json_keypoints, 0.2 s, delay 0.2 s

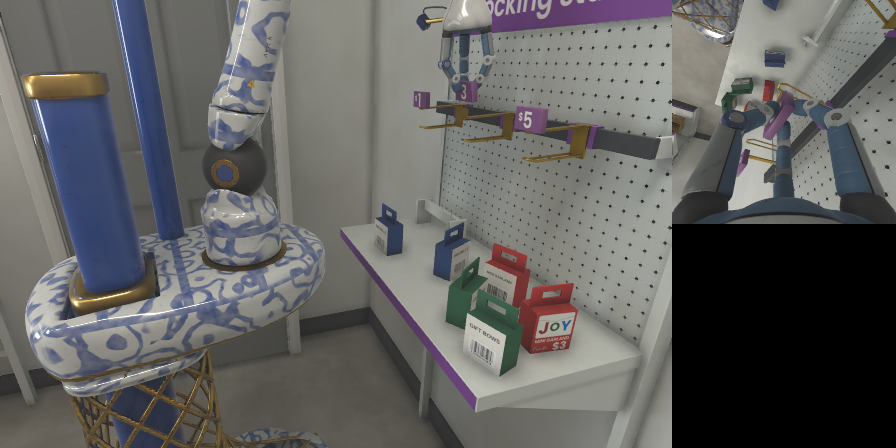R 500 -74 413, 11 1 -99, 98 -15 11, 17, tips 0 -14 149, 16 9 147, -16 8 147. Base. Camera -79 -716 461, 39 84 -38, 90 -43 -2
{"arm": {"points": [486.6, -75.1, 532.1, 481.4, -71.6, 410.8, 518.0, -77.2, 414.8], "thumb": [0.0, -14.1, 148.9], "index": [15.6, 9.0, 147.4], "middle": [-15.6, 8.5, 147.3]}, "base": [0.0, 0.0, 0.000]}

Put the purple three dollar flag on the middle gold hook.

{"arm": {"points": [488.6, -74.9, 531.5, 491.0, -72.4, 411.0, 513.2, -75.9, 413.5], "thumb": [0.0, -1.0, 142.9], "index": [10.0, -0.4, 143.2], "middle": [-9.9, -0.3, 143.3]}}
